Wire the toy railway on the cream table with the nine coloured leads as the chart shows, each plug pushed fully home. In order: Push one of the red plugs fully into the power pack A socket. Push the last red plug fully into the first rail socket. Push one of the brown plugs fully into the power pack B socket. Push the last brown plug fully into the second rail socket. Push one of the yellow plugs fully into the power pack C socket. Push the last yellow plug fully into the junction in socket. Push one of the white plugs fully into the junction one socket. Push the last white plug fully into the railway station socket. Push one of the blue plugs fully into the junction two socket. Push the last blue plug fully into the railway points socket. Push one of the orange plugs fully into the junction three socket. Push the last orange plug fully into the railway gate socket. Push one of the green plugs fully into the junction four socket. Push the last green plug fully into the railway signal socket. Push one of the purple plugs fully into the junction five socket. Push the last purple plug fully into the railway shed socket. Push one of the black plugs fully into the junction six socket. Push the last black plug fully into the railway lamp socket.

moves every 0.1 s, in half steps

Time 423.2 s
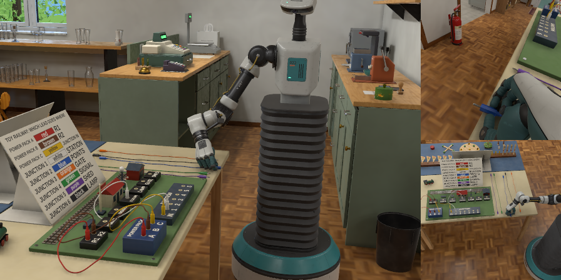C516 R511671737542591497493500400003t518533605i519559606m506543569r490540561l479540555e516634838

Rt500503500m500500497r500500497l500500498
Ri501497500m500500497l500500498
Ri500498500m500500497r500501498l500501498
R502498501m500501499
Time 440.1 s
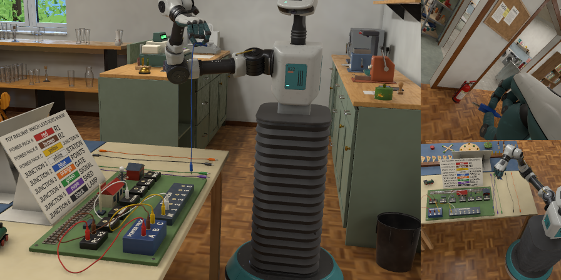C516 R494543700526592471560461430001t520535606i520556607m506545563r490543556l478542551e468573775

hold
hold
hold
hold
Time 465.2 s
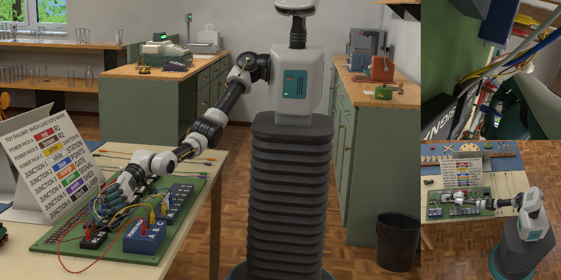C516 R424653586418544463541500409000t519536606i519556608m506546562r489543556l478542551e500618688

R507496505
hold
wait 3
R502496501
R502498501
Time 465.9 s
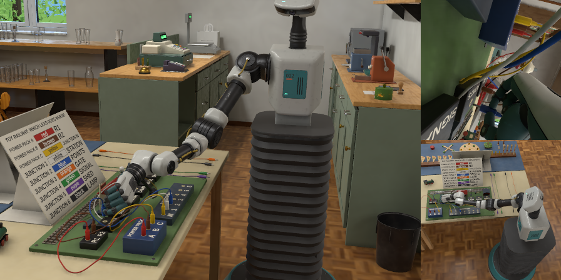C516 R424654586418544463541500409000t519536606i519556608m506546562r489543556l478542551e500619688

R504500501
R504502501
R504502501
R504500501
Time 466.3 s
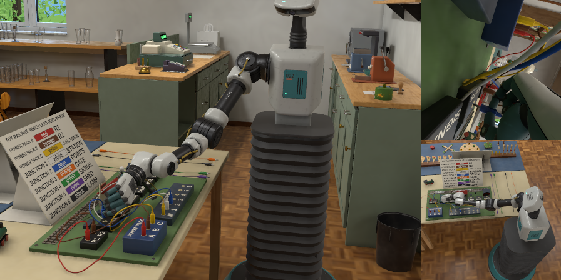C516 R424655586418544463541500409000t519536606i519556608m506546562r489543556l478542551e500618688

hold
R503496503
hold
hold
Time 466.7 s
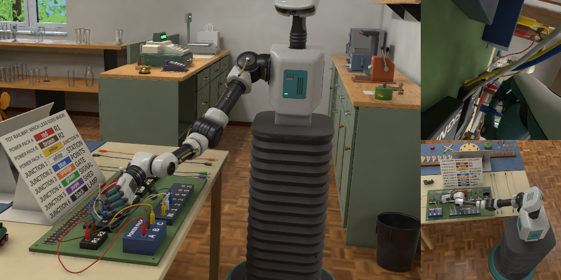C516 R424655586418544463541500409001t519535606i519556608m506546562r489543556l478542551e501618688

hold
R505500504
R507502505
R507504505
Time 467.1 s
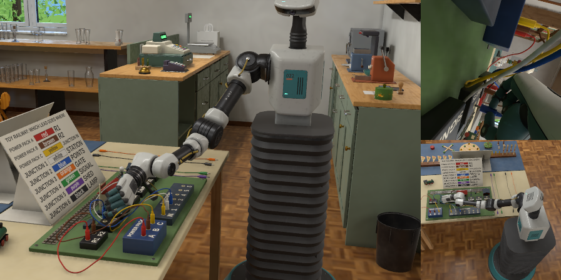C516 R424655586418544463541500409001t518535606i519556608m506546562r489543556l478542551e501619688

R505506504t500509496i501491495m500500501
R505508504t501510495i502490494
R505510504t501512494i502488493
Rt502514493i503487492
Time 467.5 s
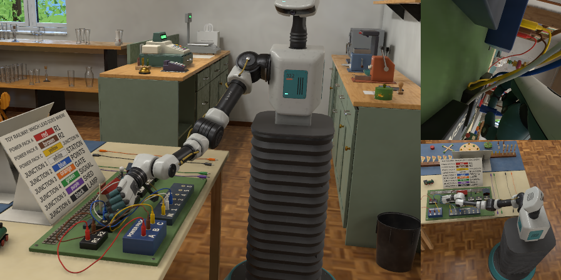C516 R425656586418544463541499409000t518536606i520557608m506546563r489543556l478542551e501619688

Rt502515492i501485490
Rt503516491i499484488
R500500504
hold
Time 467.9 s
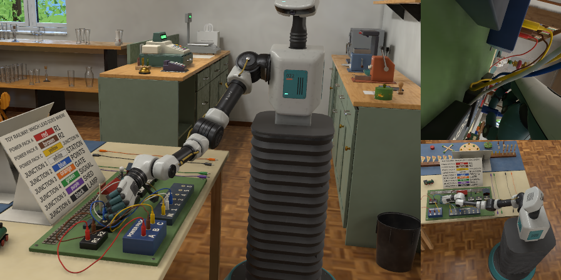C516 R425657586418544463541499409000t516536606i519557608m506546563r489543556l478542551e501619688

hold
R502504505
R502508505503500499500
R502512507
R502514507
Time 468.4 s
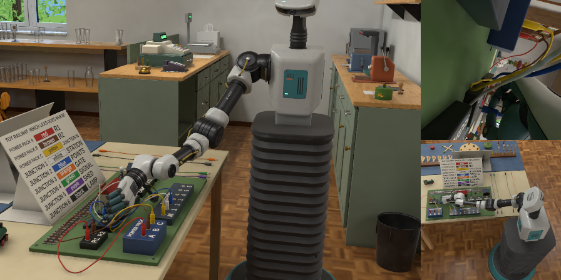C516 R425657586419544463541500409000t516536606i519557608m506546563r489543556l478542551e501618687

R501518509
R502522507
R501524509
R503526510t506515492i503484489
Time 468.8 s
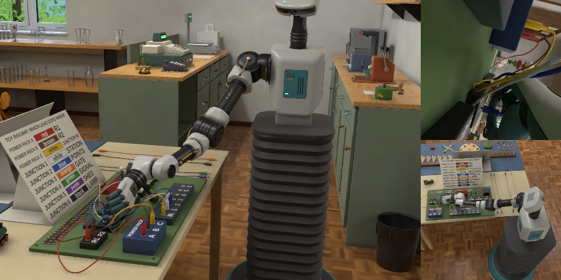C516 R425658586418544462541499409000t515536605i519557608m506546563r489543556l478542551e501618686

hold
hold
hold
R503504503504502501500t503508496i501491495
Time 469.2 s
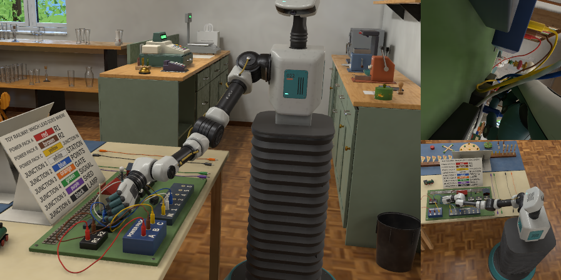C516 R425659586419544463541499409000t515536605i518557608m506546563r489543556l478542551e501618686

R502494501t500499500i500499500
R502492501t500498500i500502500
R501492503502500501500t500496502i500505500
Rt500493501i499508500m500499503r500499502l500499501
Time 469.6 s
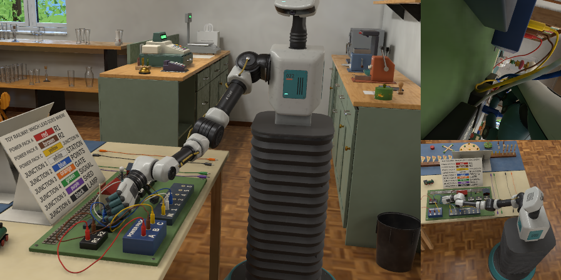C516 R425659586418545464541501409003t516534605i518558608m506546563r489543556l478542551e501618687

R506492502t501493500i499508500m500499505r500500504l500500503
R522484509t501497500i499504500m500500506r500499504l500499504
R540474518t502500500m500500506r501497504l501497504
R551464524m500499505r501497504l501498505
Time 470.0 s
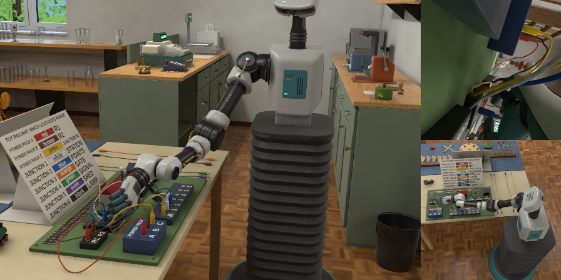C516 R427658587418545464541502409013t516528606i517566608m506545569r490542560l478541554e503623691

R553452525m500499504r500499505
R542432518m500499503
R531410514501500498500r500500502l500500502
R524396516501502492500r500500501
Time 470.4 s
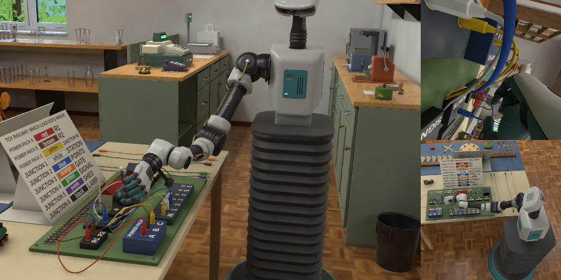C516 R437644591418545464541501409011t518529606i517566608m506543574r490540565l479539559e504629699

R524402522502506484500
R523428528501508475500
R523458530502512467500i500499500
R523482530504512463500
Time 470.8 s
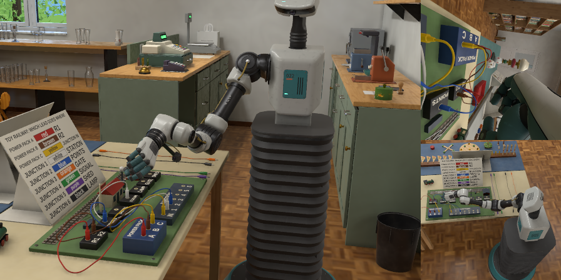C516 R441631597425558469535496407011t518529606i517566608m506543574r490540566l478539560e500628700

R521486529504512463500
R519488529504512463500
R518488531504512463500
R519488529504512461500
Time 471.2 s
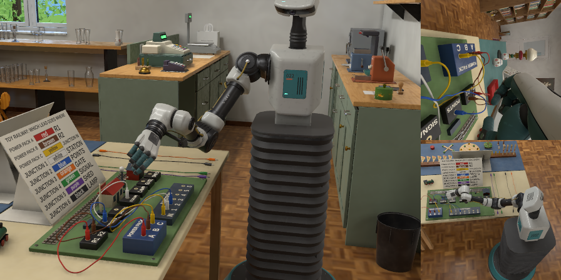C516 R446629603440577476526490404011t518529606i517565608m506543574r490540566l478539560e496626702

R517488528504512461500
R517488528504514463500
R517490528504514463500
R517490528504512463500
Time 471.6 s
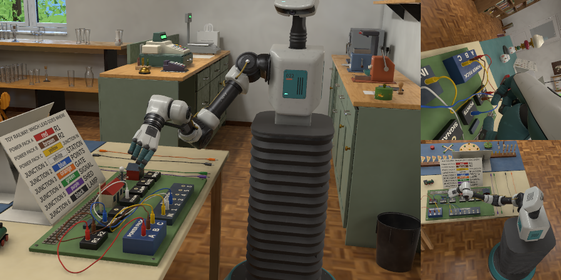C516 R450629608461591483513488402011t518529606i517565608m506543574r490540566l478539560e490623705

R516490530504512463500
R516490530504512463500
R516490530504512461500
R516490530504512461500
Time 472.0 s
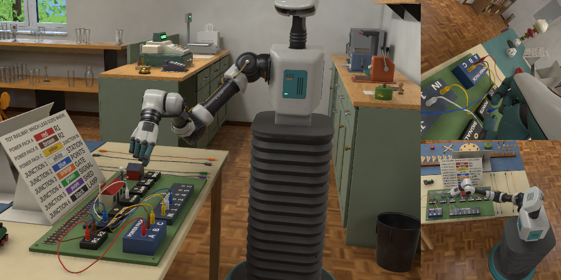C516 R453628614485598488502488401011t518529606i517565608m506543574r490540566l478539560e483619710

R516490530504512463500i500499500
R516492530504512463500
R516492530504512463500
R518492531504512463500
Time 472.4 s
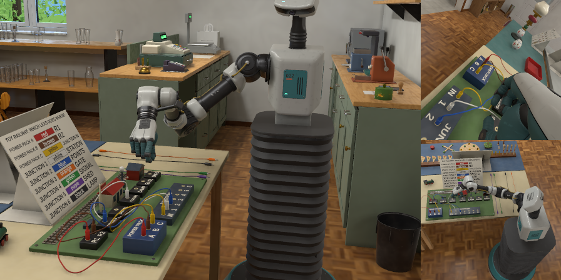C516 R457627620510599491490492401010t518529606i518565608m506543574r490540566l478539560e476614718

R518492531504512463500
R518492531504512463500
R516494530502510467500
R514494525502508473500
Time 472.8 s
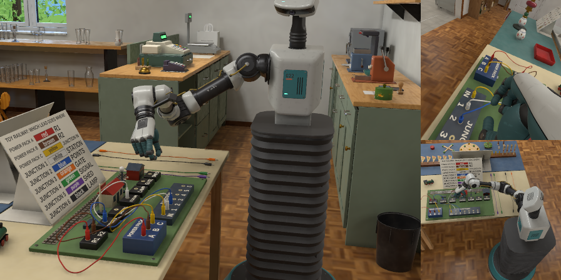C516 R462626626534594492481498402010t518529606i518565608m506543574r490540566l478539560e469606729

R511494517501506481500
R507494509500504489500
hold
hold
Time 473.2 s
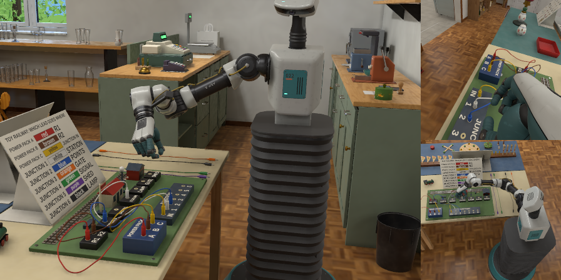C516 R463625629542590491478500403010t518529606i518565608m506543574r490540566l478539560e466602733

hold
hold
R502498501
R502500501
hold
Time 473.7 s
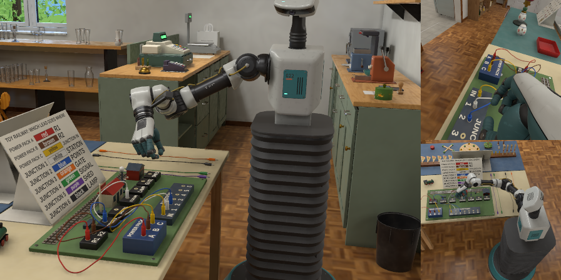C516 R463626628542590491478500403010t518529606i518565608m506543574r490540566l478539560e466603733

R501498503
hold
hold
R502496501
B496500500
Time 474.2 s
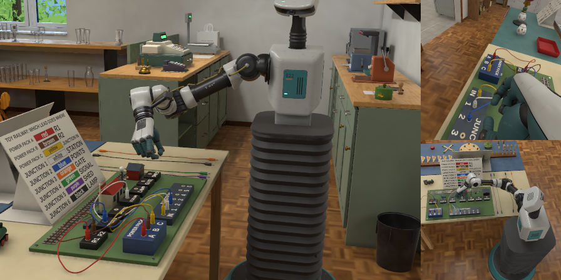C516 R463626629542590491478500403010t518529606i518565608m506543574r490540566l478539560e466602733

B489500500
B481500500
B472500500
B464500499
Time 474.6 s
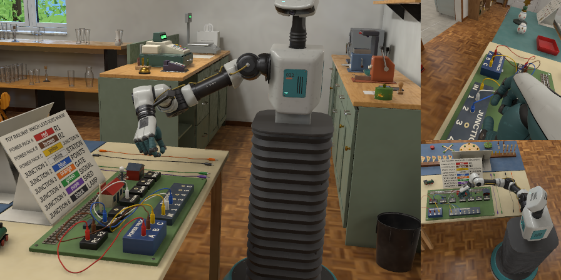C516 R464626637542590491478501402010t518529606i518565608m506543574r490540566l478539560e467602740

B457499499
B451499499
B445499500
B438500500
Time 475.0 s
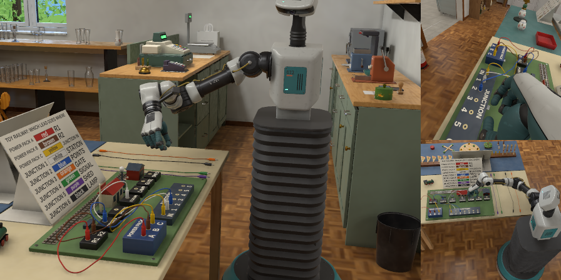C516 R468626657542590491478501403010t518529606i518565608m506543574r490540566l478539560e471602760

B434500499
B430500499
B428499499
B425499499
